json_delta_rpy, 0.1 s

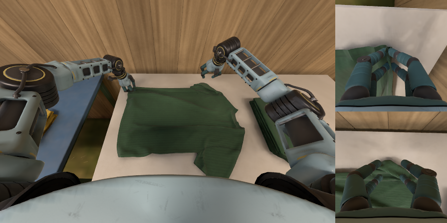R 672 -245 122, 41 -1 -91, 2 -100 2, 40, tips 19 -28 131, 19 28 131, -19 28 131, -19 -28 131. L 638 236 31, 21 -9 -97, 98 -1 21, 0, tips 19 0 129, 19 -12 133, -19 -7 132, -19 4 131. Base. Head 0 58. Camera 124 0 573, 53 0 -85, 0 -100 0

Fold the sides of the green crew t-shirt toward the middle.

{"right": {"position": {"x": 0.9, "y": 1.8, "z": -2.0}, "grip": 0.35}}
